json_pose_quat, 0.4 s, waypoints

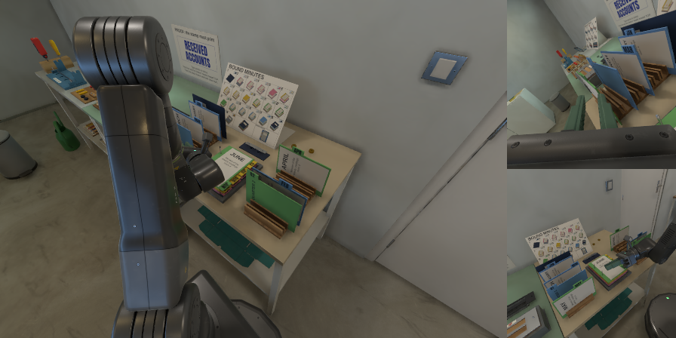R 506 -310 964, 97 -18 -17, -24 -84 -48, 18. Base. Head -44 45. Camera -111 -58 1462, 51 -49 -71, -70 -72 0
{"arm": {"position": [0.506, -0.310, 0.964], "rotation": [0.105, -0.719, 0.260, -0.636], "gripper": 0.018}, "base": [0.000, 0.000, 0.000], "head": [-0.773, 0.787]}

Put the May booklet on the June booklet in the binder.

{"arm": {"position": [0.555, -0.320, 0.949], "rotation": [0.057, -0.844, 0.028, -0.532]}}
